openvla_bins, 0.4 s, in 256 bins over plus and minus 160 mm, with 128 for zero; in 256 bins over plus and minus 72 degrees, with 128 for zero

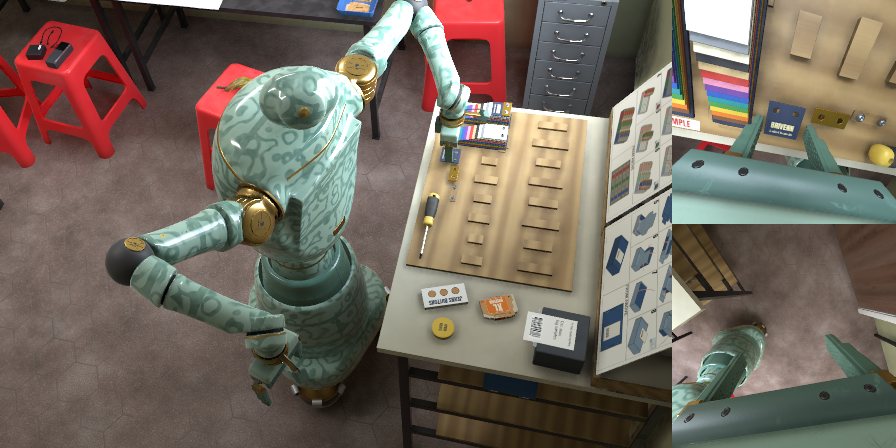R -113 320 1595, 9 57 82, -51 73 -45, 110. L 324 -211 2139, 9 57 82, -25 81 -54, 56. Base. Camera 1701, -9 -57 -82

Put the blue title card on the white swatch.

128 128 128 128 128 128 255 128 133 135 129 128 128 129 128 128 128
